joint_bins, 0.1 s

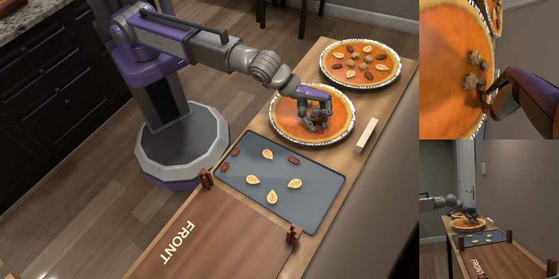R joints -18 95 125 17 -44 -77, 770 265 887, 64 -18 -75, 27 96 0, 4, tips 13 30 122, 16 64 122, 7 35 81, -8 30 74, -17 31 66. Torso joints 495. Base. Camera 1094 -153 1543, -57 17 -80, 49 85 -17

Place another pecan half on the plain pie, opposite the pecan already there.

128 130 122 121 129 137 24 128 127 128 128 129 128 128 128 130 128 128 129 128 128 128 128 128 128 128
